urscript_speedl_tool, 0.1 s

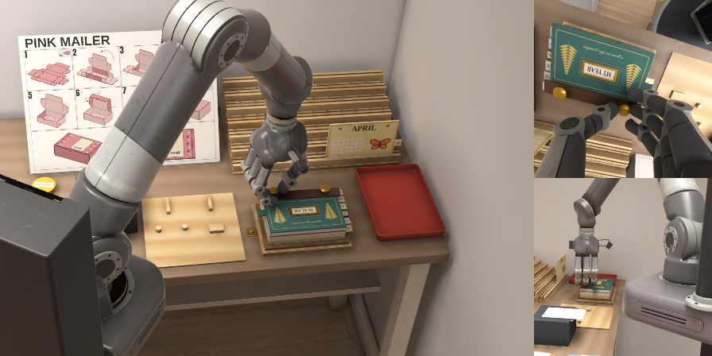R 98 1277 1350, 0 100 0, -93 0 -38, 17, tips 0 -20 175, 30 16 176, 0 21 178, -30 16 177. Base. Camera 1363, 4 68 73, 100 -6 0

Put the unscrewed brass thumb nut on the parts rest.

speedl(in_tool([0.000, -0.002, -0.022, 0.00, 0.00, 0.00]), a=5)
rq_move(251)
set_thumb([0.000, 0.000, 0.000])
set_index([0.000, 0.000, 0.000])
set_middle([0.000, 0.000, 0.000])
set_ring([0.000, 0.000, 0.000])
set_base([0.000, 0.000, 0.00])
